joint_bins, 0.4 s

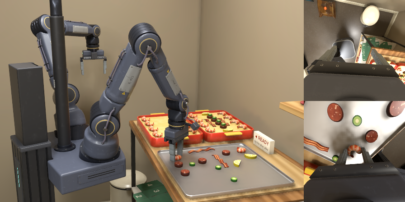R joints 25 15 10 129 -38 37 85, 324 -297 31, 0 0 -100, -94 -35 0, 45. L joints -10 -7 -31 95 -23 84 54, 310 432 265, 0 0 -100, 96 -27 0, 110. Torso joints 518. Base. Camera -488 -1331 601, 54 80 -25, 83 -56 0

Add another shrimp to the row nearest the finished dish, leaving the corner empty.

123 116 137 121 144 149 115 99 128 128 128 128 128 128 128 255 128 128 128 128
